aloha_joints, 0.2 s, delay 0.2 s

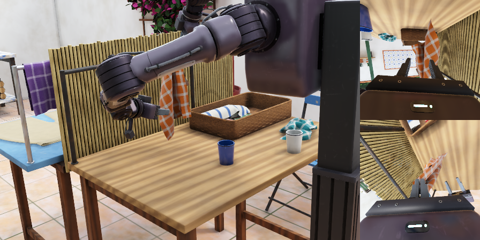R joints 137 24 -115 110 -72 9 112, 526 -91 393, 48 -7 -87, -76 47 -46, 2. L joints 64 54 -90 92 -17 38 46, 516 55 193, 8 -95 -30, 99 5 11, 49. Torso joints 794. Camera -448 1068 583, 62 -72 -29, -77 -64 -5
[1.113, 0.946, -1.578, 1.612, -0.291, 0.668, 0.797, 0.44, 2.394, 0.414, -2.015, 1.918, -1.255, 0.159, 1.948, 0.02, 0.794]

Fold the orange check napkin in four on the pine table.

[1.097, 1.002, -1.560, 1.728, -0.288, 0.526, 0.862, 0.44, 2.421, 0.401, -2.047, 1.916, -1.224, 0.182, 2.161, 0.03, 0.794]
